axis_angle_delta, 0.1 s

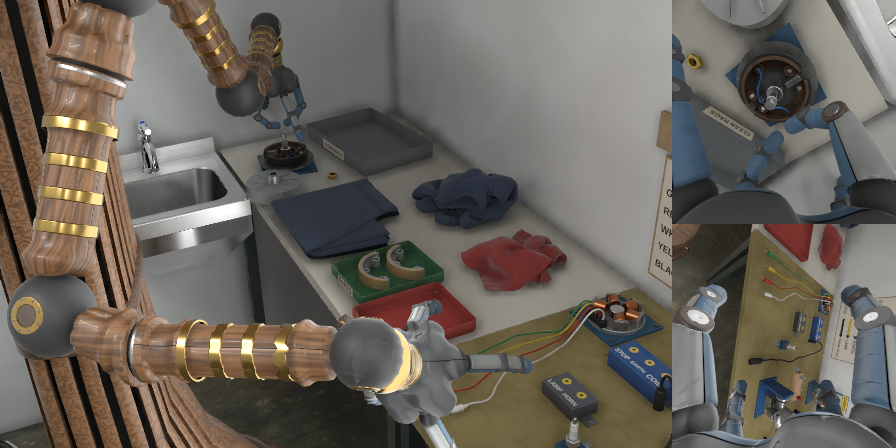R 461 -478 206, 48 55 -68, 88 -31 37, 195, tips 0 -110 179, 109 0 179, 0 109 179, -109 0 179. L 328 788 101, 7 0 -100, -96 -27 -6, 9, tips 0 15 163, 147 0 157, 0 -14 163, -147 0 157. Base. Camera 219 -1336 962, 10 87 -49, 99 -14 -5

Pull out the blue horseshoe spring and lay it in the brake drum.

right position: 0.0 0.0 0.0
left position: 0.0 0.0 -0.5; rotation: 0.38 -0.01 0.92 0.1; gripper: 0.9; thumb: 0.0 0.1 0.0; index: -0.1 0.0 0.0; middle: 0.0 0.0 0.0; ring: 0.0 0.0 0.0
base: 0.0 0.0 0.0
